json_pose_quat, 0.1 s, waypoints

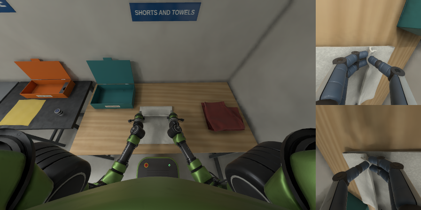R 497 -112 30, 54 1 -84, -84 9 -54, 0, tips 0 -7 142, 12 8 145, -12 9 145. L 492 141 30, 54 1 -84, 83 12 54, 0, tips 0 8 142, 12 -9 145, -12 -9 145. Base. Head 0 58. Camera 100 0 853, 53 0 -85, 0 -100 0
{"right": {"position": [0.497, -0.112, 0.030], "rotation": [0.211, -0.650, 0.706, -0.186], "gripper": 0.000, "thumb": [0.000, -0.007, 0.142], "index": [0.012, 0.008, 0.145], "middle": [-0.012, 0.009, 0.145]}, "left": {"position": [0.492, 0.141, 0.030], "rotation": [0.207, 0.635, 0.719, 0.191], "gripper": 0.000, "thumb": [0.000, 0.008, 0.142], "index": [0.012, -0.009, 0.145], "middle": [-0.012, -0.009, 0.145]}, "base": [0.000, 0.000, 0.000], "head": [0.000, 1.013]}

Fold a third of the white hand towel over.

{"right": {"position": [0.491, -0.112, 0.032], "rotation": [0.167, -0.661, 0.716, -0.151], "gripper": 0.013, "thumb": [0.000, -0.019, 0.146], "index": [0.012, 0.017, 0.147], "middle": [-0.012, 0.018, 0.147]}, "left": {"position": [0.486, 0.141, 0.030], "rotation": [0.166, 0.645, 0.730, 0.154], "gripper": 0.012, "thumb": [0.000, 0.018, 0.145], "index": [0.012, -0.017, 0.147], "middle": [-0.012, -0.017, 0.146]}, "head": [-0.005, 1.013]}
